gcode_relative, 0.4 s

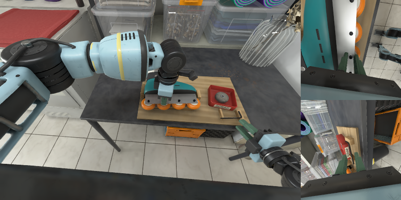R 431 -346 766, 91 15 -38, -38 -5 -92, 23. L 509 -33 802, -1 0 -100, -99 12 1, 19. Base. Camera 214 5 1208, 58 4 -81, 7 -100 0

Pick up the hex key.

T2 G91 G1 X0.0 Y0.0 Z0.0 A0.0 B0.0 C4.9 S0.0
